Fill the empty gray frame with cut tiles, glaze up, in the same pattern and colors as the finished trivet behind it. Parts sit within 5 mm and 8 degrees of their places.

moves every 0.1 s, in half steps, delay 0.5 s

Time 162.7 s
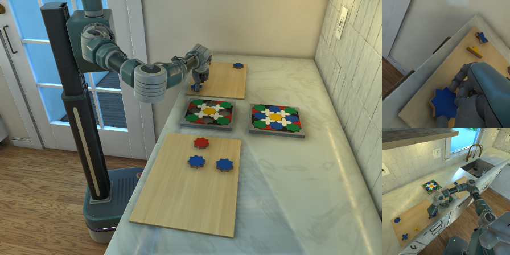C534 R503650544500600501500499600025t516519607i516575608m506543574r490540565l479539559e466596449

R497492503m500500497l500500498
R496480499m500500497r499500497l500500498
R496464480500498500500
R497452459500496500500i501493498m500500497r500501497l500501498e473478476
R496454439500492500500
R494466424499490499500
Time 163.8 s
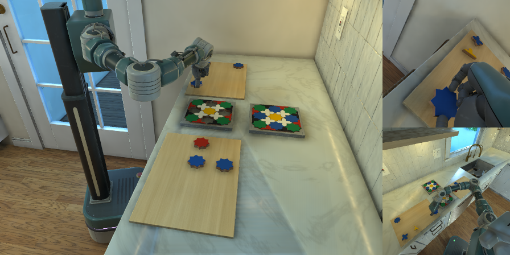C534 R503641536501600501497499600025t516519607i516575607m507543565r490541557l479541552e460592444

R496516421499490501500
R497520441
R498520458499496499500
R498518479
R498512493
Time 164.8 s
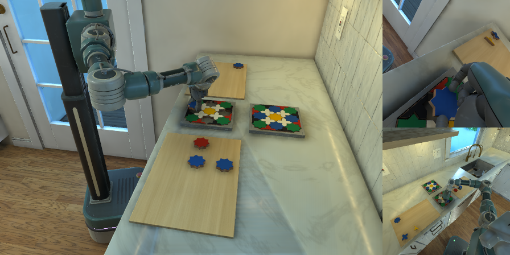C534 R501645494501600501480499598026t516519607i517575607m506545563r490543556l478542551e438592432

R497508500499498501500
R497512500
R499512501t500505498i500495499
R497508503t500502500i500498500
R497504503t500499500i500501500
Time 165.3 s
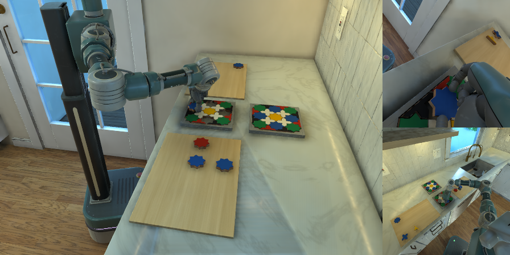C534 R501646494500600501480499598026t516519607i517575607m506545563r490543556l478542551e438592432

hold
Rt500498501i500503500
Rt500498501
hold
Rt499498500
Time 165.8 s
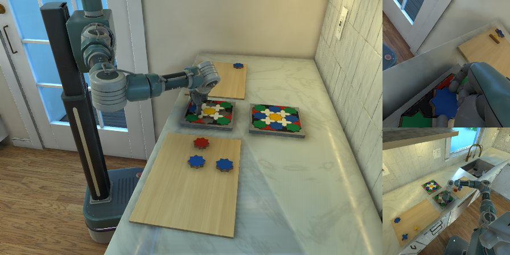C534 R501649494499600500479500598026t516519607i516575608m506545563r490543556l478542551e439592432

Rt499498500
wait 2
R497490500
R497478497t500498501i500501500
R498464482500504497500m500499503r500498502l500499501
R498460460500510497500t501500500m500498507r500497504l501497503
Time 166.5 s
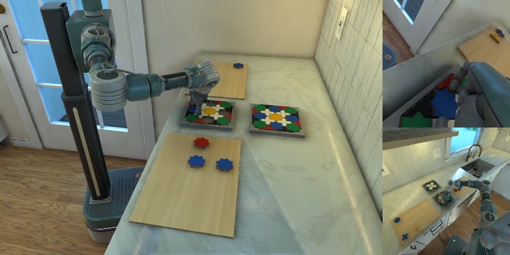C534 R501649494499600500479500598030t515516607i516578607m506545563r490543556l478542551e439592432

R497464438500514500500m500498507r500498507l501498505
R498474422500516500500m500499507l500499503
R499484407500520500500m500500505r500500503l500500502
R499492394500522500500r500500502l500500502
R501496390500524500500m500501502r500500502
R501498390499524499500r500500502
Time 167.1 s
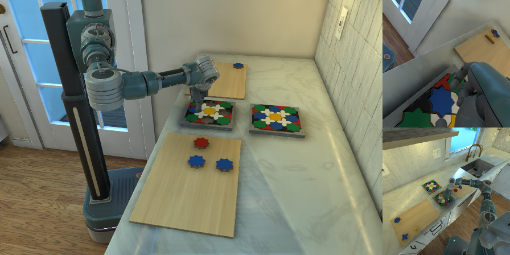C534 R501643490500600500482500598031t515515608i516578607m506544566r490541558l478540552e436591431

R501500390499524499500r500500502l501500502
R499500388499524499500e484502496
R499502388500524500500e494504497
R499504391500522500500l500500501e501504499
R500508405497520500500
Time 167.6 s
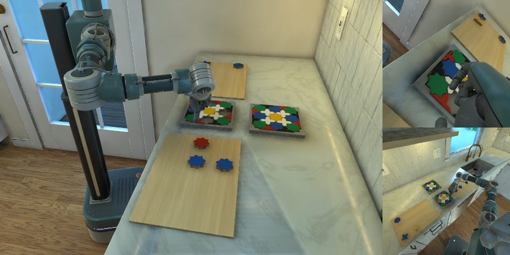C534 R501639464500600501501499600030t516516608i516579607m506543573r490541564l478539557e424589428

R499512421497518500500
R500516441500512500500
R498516458500508500500
R498514479
R498510496499502499500
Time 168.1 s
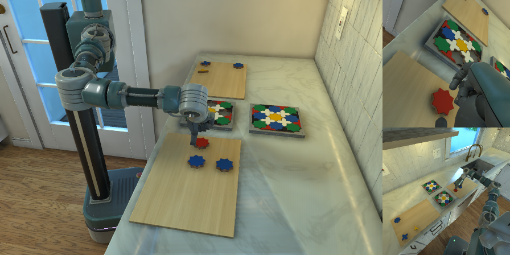C534 R501640434501600501523499597031t516516608i516579607m506544574r490541566l479539559e420589427

hold
R497500503
hold
hold
R497510503499500501500
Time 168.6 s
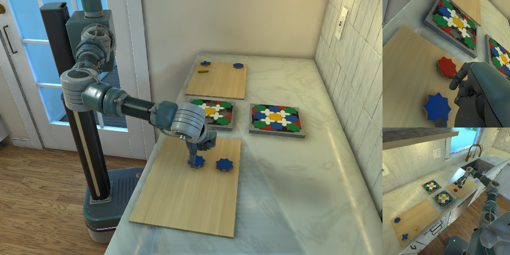C534 R501644418501600500533499595031t516516608i516579607m506544574r490541566l479539560e422589428

R499522501
R499524501
R499520501t500502499i500497500
R497512503t500504499i500495500
R497506503i500495500
R496502502t500504500i500498500
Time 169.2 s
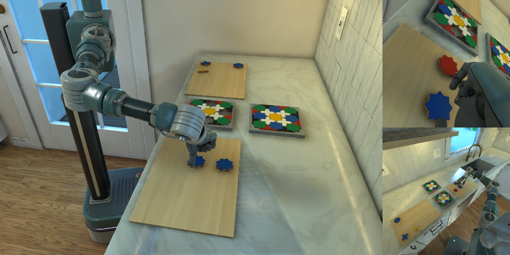C534 R501645418501600500533500594031t516516608i516579607m506544574r490541566l479539560e422589428

Rt500503499i500499499
Rt501505499i501496499m500500497r500500497l500500498
Rt501506498i501494498l501500497
R497500503m500500497r500500497
Rm500500497r500500497l501501497
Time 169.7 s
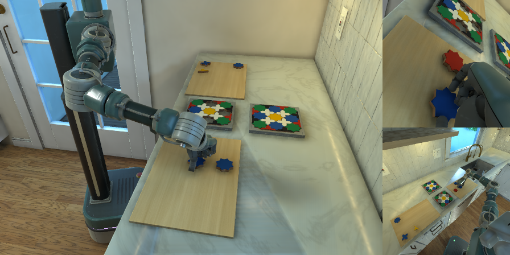C534 R501650418500600500533500594026t516518607i516575608m506544574r490541566l479539560e423590428

R497498503m500500497r500500497
R497492503m500500497l500500498
R497480506m500500497r500500497l500500498
R501462520500502500500
R503452541500506500500m500500497r500501497l500501498
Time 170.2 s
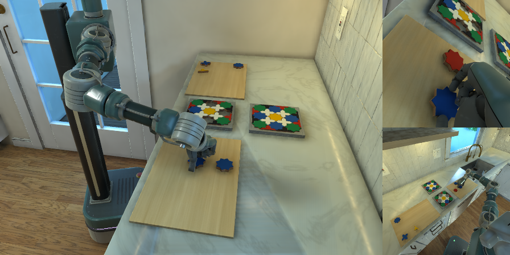C534 R501650418500600500533500594025t516519606i516575607m506544571r490540563l479539557e423590428

R509456562500508500500
R511466575500508500500m500500497l500501498
R514478589500510500500m500501498r499501499
R516488601501512499500
R516496607501512499500
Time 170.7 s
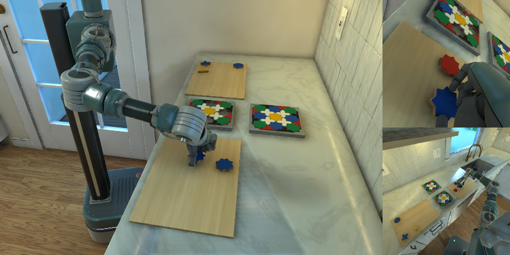C534 R502645421500600500534500594025t517519607i516575607m507544566r490540559l479540553e422589428

R516498607501512499500r500501499l500501500
R516502607501512499500
R516506604501512499500
R514512591500510500500
R511516577500510500500
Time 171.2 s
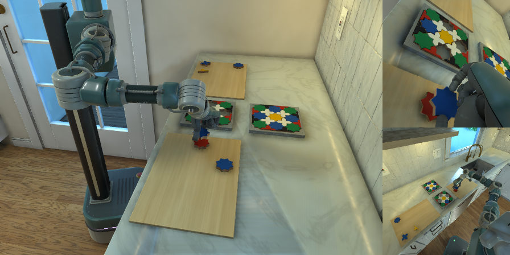C534 R506639443500600500542500591026t517519607i516575607m507545563r490542557l478541551e418588427

R508518559
R505518542501504499500
R501516523
R498512509
R497506503
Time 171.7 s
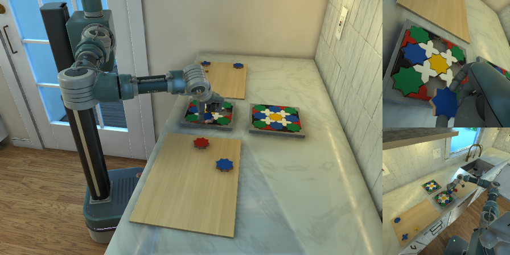C534 R511641469500600500551500586026t517519607i516575607m507545563r490543556l478542551e421588427

hold
hold
R500504500499500499500
R500508500
R499512501
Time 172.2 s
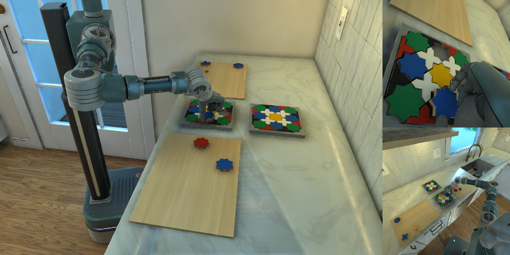C534 R512646476500600501554499584026t517519607i516575607m507545563r490543556l478542551e424589428

R499512501t500505499i501495499
Rt500502500i500498500
Rt500499500i500501500
Rt499499500
Rt499498501i500503500
Rt500497500m500499504r500500503l501498502
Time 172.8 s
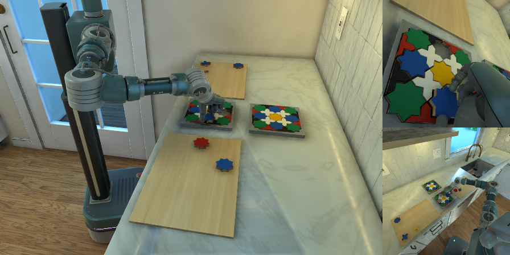C534 R513648476501600500554499584026t517519607i516575607m507545563r490543556l478542551e425590428

R497500503m500500506r500499504l500499502
Rm500500506r500497505l501498506
Rm500500506r500497504
Rm500499504r500498503
Rt499499500r500500502l500500502
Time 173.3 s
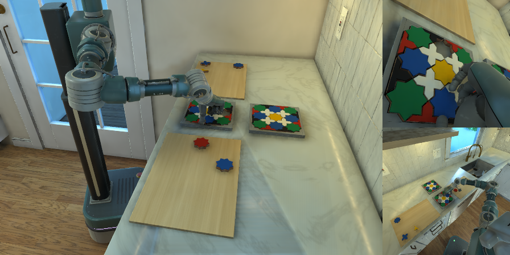C534 R513649476501600500554499584027t516518607i516576607m507545563r490543556l478542551e425590428

hold
Rr500501501
Rr500501501
R497498500
R497488500
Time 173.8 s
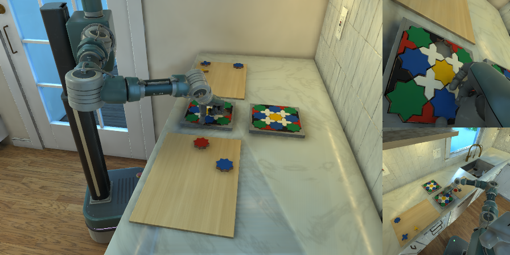C534 R513649476501600500554499584030t516516607i516578607m507544572r490539562l479539557e425590428

R499478504t500499501
R504468520m500500501r500500501
R510464539500502500500l501500501
R517468559500504500500m500500502r500500501
R522476571499506499500r500500501
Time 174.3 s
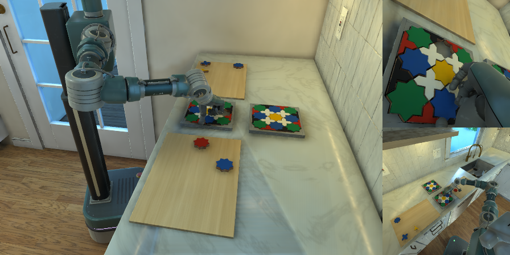C534 R513649476501600500554499584030t516516607i516578607m507544572r490540564l478539558e425590428

R525484585499506499500
R529490596500506500500
R532496602500506500500
R533496603500506500500
R532498602500508500500e575508539
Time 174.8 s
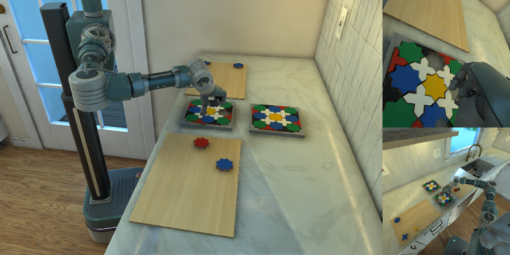C534 R515641483501600500555499584031t516515608i516578607m506544573r490540565l479539559e429590429

R530498601501508499500e574508546
R530496601500506497500e573508550
R532500602501506499500e574512559
R532498602501506499500
R532498602500506500500
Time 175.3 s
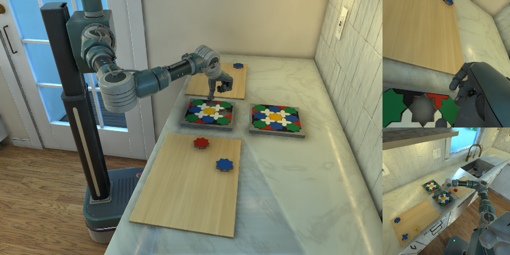C534 R524639507500600500559500581031t516515608i516578607m506544574r490540566l479539559e447596436

R530500601499508499500
R532498602501508499500
R532498602501506499500
R532498602501506499500e551494584
R530498603500506497500e545492587
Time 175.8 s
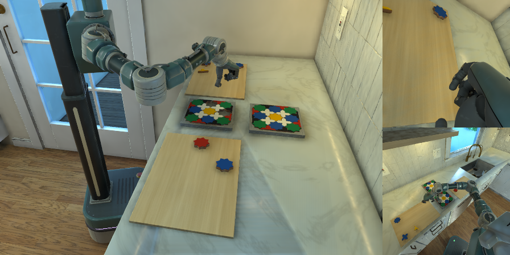C534 R533639534500600501564499577031t516515608i516578607m506544574r490540566l479539559e467598450

R530498601500506497500
R530500601500508500500
R532500602500508500500
R530502603501506499500
R530504601501506499500
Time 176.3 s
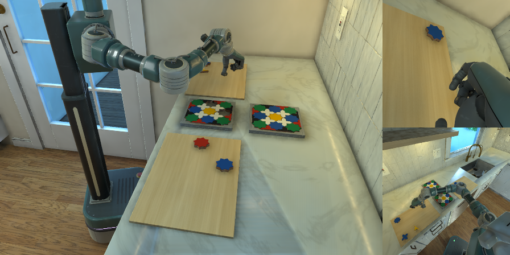C534 R542639561500600501568500573031t516515608i516578607m506544574r490540566l479539559e483599472

R527508587501506499500
R522510574
R517514556500504497500e497500568
R512516541e495500550
R505514521
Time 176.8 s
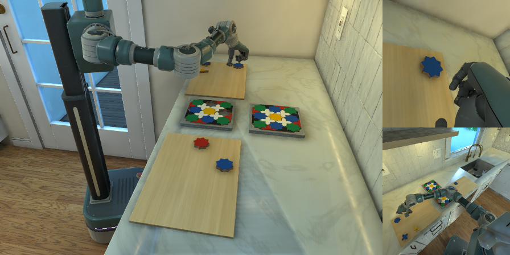C534 R551640587500600500572500569031t516515608i516578607m506544574r490540566l479539559e492598498

R499510507
R497506500500500500500
hold
hold
hold
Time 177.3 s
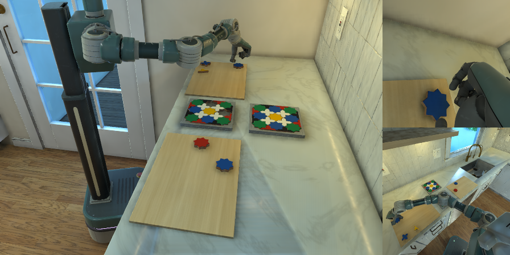C534 R557643605500600500575500566031t516515608i516578607m506544574r490540566l479539559e493598519

R497510503
R499520501
R497524500
R497522500t501502499i500497500
R497514500t501505498i500495500
R497508503
